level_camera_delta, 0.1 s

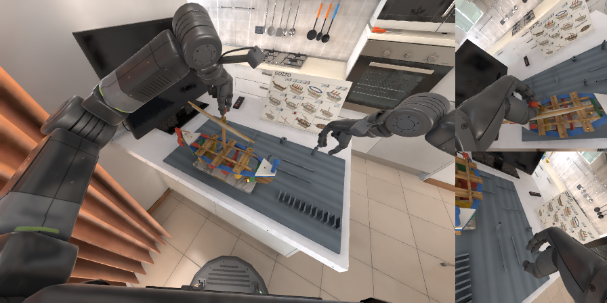R 342 373 365, -1 100 0, -27 0 96, 23, tips 15 28 124, 23 66 125, 6 67 126, -10 40 66, -22 39 59. L -13 254 418, 0 100 0, -25 0 -97, 10, tips 15 -33 124, 24 -57 126, 6 -59 125, -10 -42 59, -21 -40 54. Base. Head 3 47. Camera 1485, 0 73 68, 100 0 0

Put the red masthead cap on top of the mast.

R500500500500500500501t500500500i500500500m500500500r500500500l500500500 L500502499502500498490t501495499i499503499m500503499r500500500l501500501 B500500500 E500500
